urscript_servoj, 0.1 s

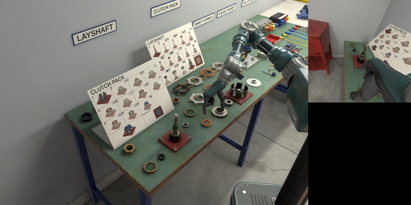R joints 110 58 -107 133 -108 48 -108, 432 -34 140, -12 33 -94, 94 33 0, 49, tips 15 3 125, 15 91 125, 6 43 74, -10 40 66, -22 39 60. Torso joints 650. Base. Camera 610 920 930, 8 -78 -62, -100 -10 -1
servoj([1.9202, 1.0057, -1.8596, 2.3225, -1.8769, 0.8456, -1.8784])
rq_move(125)
set_thumb([0.015, 0.003, 0.125])
set_index([0.015, 0.091, 0.125])
set_middle([0.006, 0.043, 0.074])
set_ring([-0.010, 0.040, 0.066])
set_little([-0.022, 0.039, 0.060])
set_torso([0.650])
set_base([0.000, 0.000, 0.0000])

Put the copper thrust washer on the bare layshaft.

servoj([1.8189, 1.1025, -1.9294, 2.2483, -1.8462, 0.6755, -2.1117])
rq_move(124)
set_index([0.015, 0.091, 0.126])
set_middle([0.006, 0.044, 0.074])
set_ring([-0.010, 0.040, 0.067])
set_little([-0.021, 0.039, 0.060])
set_base([0.000, 0.000, -0.0002])
